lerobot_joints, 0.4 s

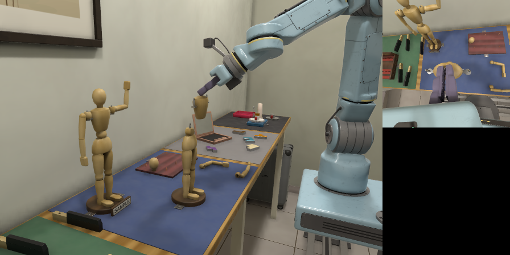R joints -105 9 -60 115 -58 31 -111, 442 314 1140, 76 13 -64, 17 -99 0, 3. Torso joints 481. Base. Camera 159 1008 1223, 40 -88 -24, -91 -42 2
{"j1.pos": -104.9, "j2.pos": 9.2, "j3.pos": -60.4, "j4.pos": 115.3, "j5.pos": -57.9, "j6.pos": 31.2, "j7.pos": -111.1, "grip.pos": 4, "t1.pos": 481.2, "forward.pos": 0.0, "left.pos": 0.0, "turn_left.pos": 0.0}

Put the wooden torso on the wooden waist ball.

{"j1.pos": -98.6, "j2.pos": 13.1, "j3.pos": -58.2, "j4.pos": 113.4, "j5.pos": -53.8, "j6.pos": 25.8, "j7.pos": -112.4, "grip.pos": 0, "t1.pos": 481.2, "forward.pos": 0.0, "left.pos": 0.2, "turn_left.pos": 0.0}
